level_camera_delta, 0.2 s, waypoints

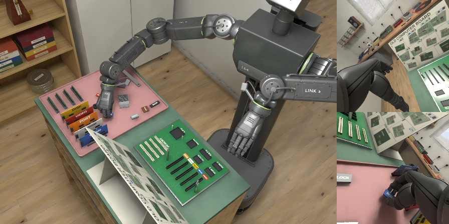R -210 1166 920, -1 100 0, -22 0 -98, 13, tips 13 25 105, 20 50 106, 5 50 106, -8 34 51, -18 33 46. L 263 872 597, 0 100 0, 61 0 79, 81, tips 13 10 103, 18 -89 104, 3 -90 105, -11 -90 102, -24 -88 86. Base. Camera 1202, 3 78 63, 100 -4 0

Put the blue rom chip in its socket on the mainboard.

R565488510500507500487t501506499i500497499m500497499r500500500l500500500 L501500501500500500500 B500500500
